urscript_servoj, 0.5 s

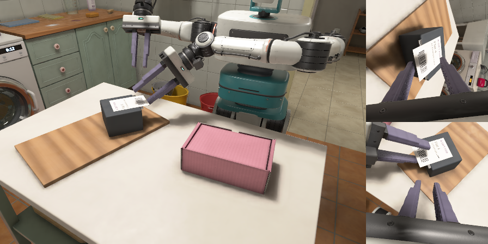R joints 104 101 -64 132 -74 87 16, 362 -359 168, 54 19 -82, 32 -95 0, 27. L joints 99 -10 -92 89 -130 56 161, 463 -289 107, 54 -62 -57, 42 -39 82, 56. Torso joints 198. Base. Camera 1088 117 469, -78 -33 -53, -40 92 2
servoj([1.8128, 1.7541, -1.1190, 2.2960, -1.2895, 1.5173, 0.2869]) # right
rq_move(201) # right
servoj([1.7355, -0.1707, -1.6085, 1.5589, -2.2722, 0.9736, 2.8138]) # left
rq_move(143) # left
set_torso([0.198])
set_base([0.000, 0.000, 0.0000])

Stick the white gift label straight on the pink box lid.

servoj([1.8139, 1.7544, -1.1175, 2.2974, -1.2884, 1.5181, 0.2882]) # right
servoj([1.7375, -0.1703, -1.6073, 1.5562, -2.2645, 0.9740, 2.8078]) # left
rq_move(255) # left
set_base([0.000, 0.000, 0.0001])
